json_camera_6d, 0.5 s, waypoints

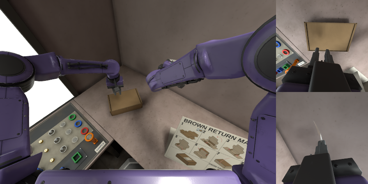R 199 -150 560, 58 -51 64, 12 -73 -68, 0. L -136 2 691, 0 62 79, 99 -11 8, 22. Base. Head 0 52. Camera 736, 0 -61 -79
{"right": {"position": [0.199, -0.150, 0.560], "rotation": [-0.806, -0.467, 0.363, 0.115, -0.726, -0.678], "gripper": 0.000}, "left": {"position": [-0.136, 0.002, 0.691], "rotation": [-0.141, -0.779, 0.610, 0.990, -0.113, 0.085], "gripper": 0.022}, "base": [0.000, 0.000, 0.000], "head": [0.001, 0.907]}

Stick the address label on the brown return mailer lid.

{"right": {"position": [0.202, -0.147, 0.556], "rotation": [-0.806, -0.469, 0.360, 0.117, -0.723, -0.681], "gripper": 0.000}, "left": {"position": [-0.134, 0.003, 0.688], "rotation": [-0.141, -0.782, 0.607, 0.990, -0.112, 0.086], "gripper": 0.022}, "base": [0.022, 0.000, 0.043], "head": [0.001, 0.907]}
